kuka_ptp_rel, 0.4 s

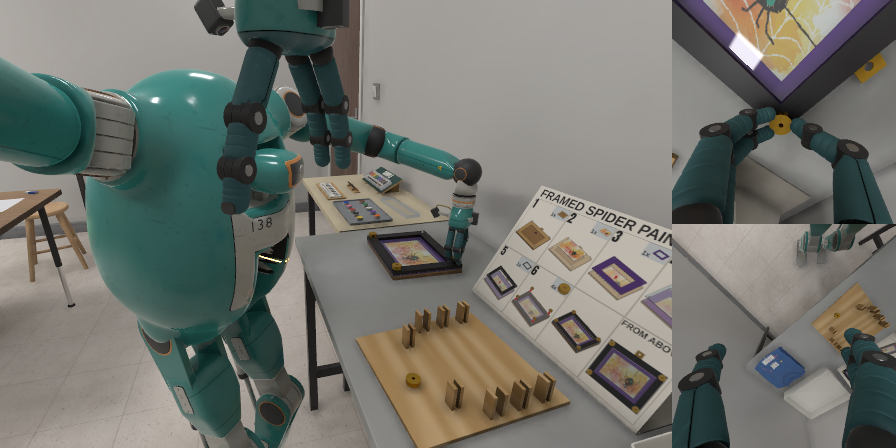R joints 95 80 -48 107 115 -115 -33, 370 -286 1195, 0 0 -100, 0 100 0, 126, tips 0 -75 146, 12 74 147, -12 74 147. L joints 38 69 -38 88 -105 81 100, 442 425 803, 1 -4 -100, 19 98 -4, 16, tips 0 15 143, 12 -17 145, -12 -18 145. Torso joints 485. Base. Camera 529 -545 1264, -39 84 -37, 91 42 -1

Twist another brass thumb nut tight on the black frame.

L: PTP_REL {A1 2.80, A2 0.41, A3 -3.81, A4 -0.90, A5 1.13, A6 -0.48, A7 -41.36}
L: GRIP(0.7)
